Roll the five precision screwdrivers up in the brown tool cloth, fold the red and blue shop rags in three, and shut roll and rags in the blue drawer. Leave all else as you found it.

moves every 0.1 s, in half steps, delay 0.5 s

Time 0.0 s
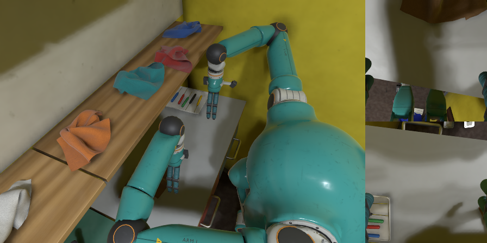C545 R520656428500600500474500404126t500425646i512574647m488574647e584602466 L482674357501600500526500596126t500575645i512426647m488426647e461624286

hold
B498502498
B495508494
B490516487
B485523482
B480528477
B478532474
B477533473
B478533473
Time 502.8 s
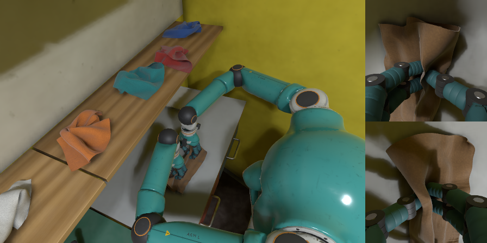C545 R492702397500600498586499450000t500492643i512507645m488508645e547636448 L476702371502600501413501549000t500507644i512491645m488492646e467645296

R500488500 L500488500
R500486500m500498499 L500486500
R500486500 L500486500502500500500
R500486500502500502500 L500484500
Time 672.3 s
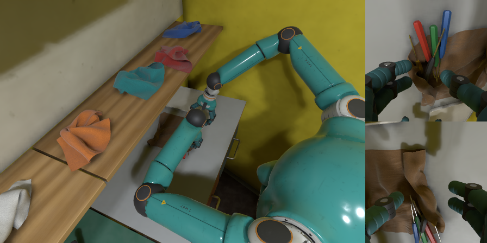C545 R505689440475597506588526460060t500461646i512538647m488538647e585596439 L490687403484592535413470539034t500526645i512475647m488475647e465644317

R483524503495500491500
R490524500495500491500
R496522501496500489500
R498522502496500489500
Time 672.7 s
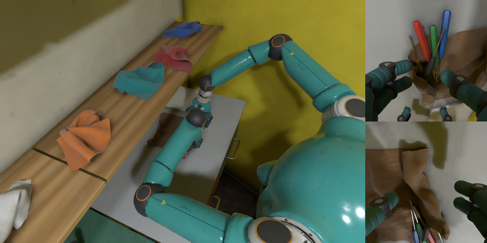C545 R501694441482598503589518459069t500457646i512542647m488542647e578602438 L490687403484592535413470540034t500526645i512475647m488475647e465644317

R498522500496500489500
R500518500497500491500
R500512500499500496500e487508492
R500506500498500498500e493502495
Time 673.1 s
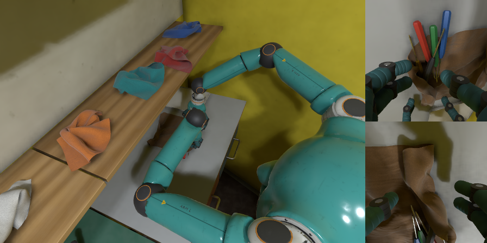C545 R498700441489599499590509458069t500457646i512542647m488542647e572608436 L490687403484592535413470540034t500526645i512475647m488475647e465644317

hold
hold
hold
hold
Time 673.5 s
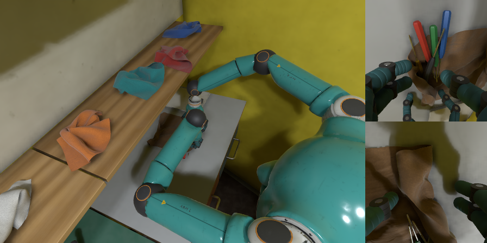C545 R498704441497600496591501458069t500457646i512542647m488542647e567613434 L490687403484592535413470540034t500526645i512475647m488475647e465644317

hold
R507500497
R513500494
R520500491498500498500
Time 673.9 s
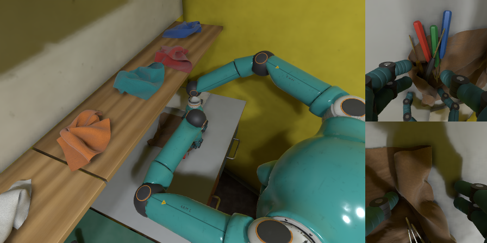C545 R498705441498600495591500458069t500457646i512542647m488542647e566614433 L490687403484592535413470540034t500526645i512475647m488475647e465644317

R524500490
R526500488498500498500
R529500486
R529500486500500498500
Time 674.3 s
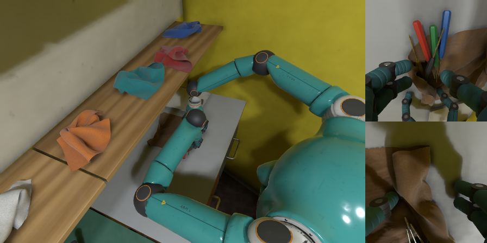C545 R499705440498600495591500458069t500457646i512542647m488542647e567613434 L490687403484592535413470540034t500526645i512475647m488475647e465644317

R528498488e515480504
R527498486
R527500486
R529502486
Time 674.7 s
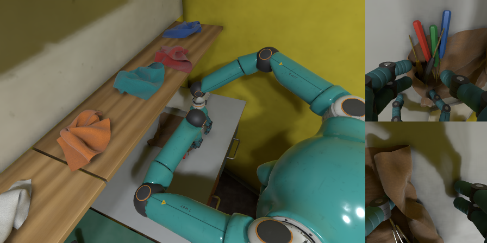C545 R504705438499600494591498458069t500457646i512542647m488542647e570611436 L490687403484592535413470540034t500526645i512475647m488475647e465644317

R526500488498500498500
R527498486
R529500486
R528498488e514482502
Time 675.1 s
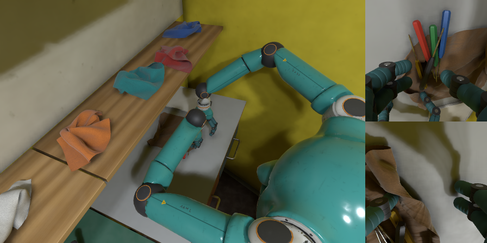C545 R510704435500600495591498458069t500457646i512542647m488542647e574607437 L490687403484592535413470539034t500526645i512475647m488475647e465644317

R527500486e514484502
R527498486e515490504
R527500486e515492504
R522500491
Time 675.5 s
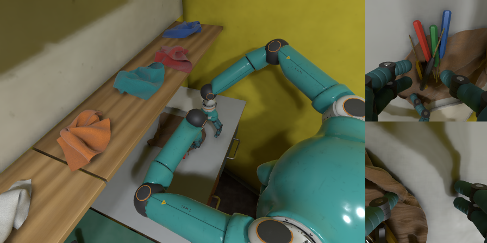C545 R516704432501600494591497458069t500457646i512542647m488542647e578606439 L490687403484592535413470540034t500526645i512475647m488475647e465644317

R515500494
R507500497
hold
hold
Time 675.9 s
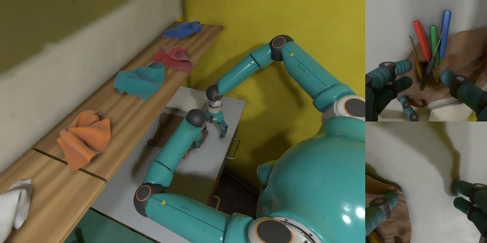C545 R522704429501600494591497458069t500457646i512542647m488542647e581602440 L490687403484592535413470540034t500526645i512475647m488475647e465644317

R500490500 L498502500496500497500t500508500i500491500m500491500
R500482502 L496504499494500497500t500517500i500483500m500483500
R497470504 L492506499492500497500t500522500i500478500m500478500
R497466506 L490510498493498495500
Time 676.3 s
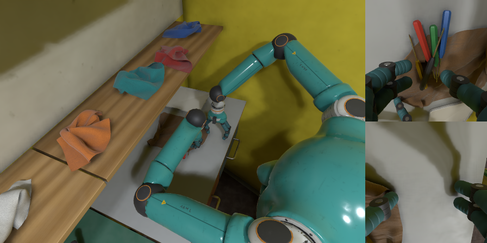C545 R525704428501600494591497458069t500457646i512542647m488542647e584601440 L490687403484592535413470540034t500526645i512475647m488475647e465644317

R493468509 L488510498491498494500
R490476513 L488510498491500494500
R483484520501498504500e496496497 L490510498491500494500
R478494527503498507500e494498497 L490510498491498494500m500499500
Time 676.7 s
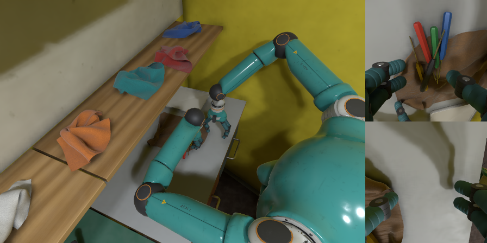C545 R525702429501600494591497458069t500457646i512542647m488542647e584600440 L489688402485594532413473540057t500538646i512464647m488464647e465644317

R475498530503500507500 L490510498489498494500
R475500528503500507500 L490512498491500494500
R475498528503500507500 L488512498491500494500
R475496530505500507500 L488510498491498494500
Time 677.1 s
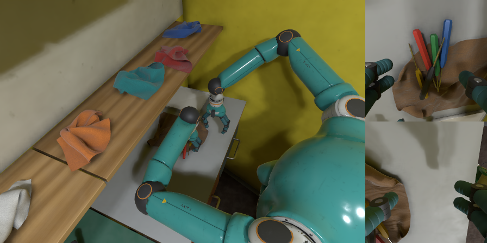C545 R523696431501600494591497458069t500457646i512542647m488542647e586598440 L487690402489596526411479541081t500550645i512452647m488452647e466644318

R475496530505500507500 L488508498491498494500
R475498528503500509500 L490510498491498494500
R475498528503502509500e492506499 L490514498491500494500
R475498528503500507500e488502496 L492518499491500494500
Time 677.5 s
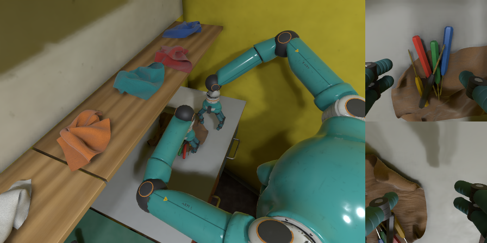C545 R517695437496600496591502459069t500457646i512542647m488542647e585599440 L485693401493598519410486542081t500550645i512451647m488451647e467643320

R473496528503500507500 L494522499491500494500
R475498528503500507500 L498526500490500496500
R480496523503500507500 L500520502492500497500
R489500517503500505500 L500516502
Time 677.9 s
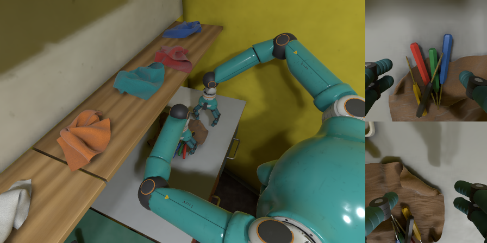C545 R512694443490600498591508459069t500457646i512542647m488542647e584601440 L483695401497599512409493541082t500550645i512451647m488451647e468643321

R493500507
hold
L500500500
hold
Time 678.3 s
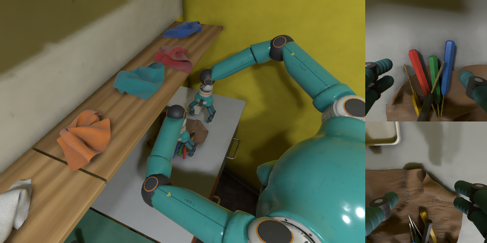C545 R506693449486599501590513459069t500457646i512542647m488542647e582603440 L482699401501600505409499542082t500550645i512451647m488451647e469644324

L500502500
L500506500498500500500
L500510500
L502512502498500502500
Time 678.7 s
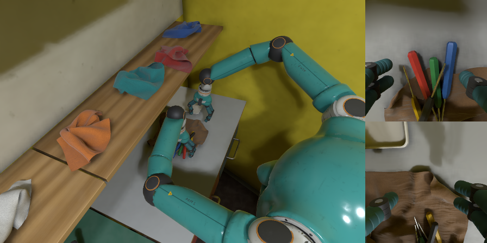C545 R505694451484599502590515459069t500457646i512542647m488542647e581604440 L482701401502600504409500542082t500550645i512451647m488451647e470645325

L502514502
L500512500
L498512500498500500500
L500508500
hold
